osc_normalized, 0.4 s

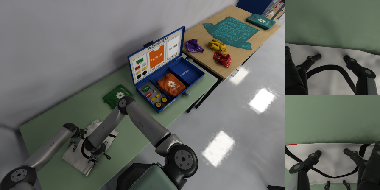R 445 24 20, 16 4 -99, -29 96 -1, 57, tips 0 -38 145, 23 102 129, 0 37 147, -23 102 130. L 629 85 19, 17 4 -98, 31 -95 1, 57, tips 0 38 145, 23 -102 129, 0 -36 146, -23 -103 129. Base. Camera 152 -86 1053, 38 -36 -85, -66 -75 3

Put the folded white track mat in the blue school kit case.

[0.003, 0.001, -0.021, 0.000, 0.000, 0.000, 0.09, 0.000, 0.000, 0.000, 0.000, 0.000, 0.000, 0.000, 0.000, 0.000, 0.000, 0.000, 0.000, 0.000, 0.000, -0.007, 0.000, 0.000, 0.000, 0.08, 0.000, 0.000, 0.000, 0.000, 0.000, 0.000, 0.000, 0.000, 0.000, 0.000, 0.000, 0.000, 0.000, 0.000, 0.000]
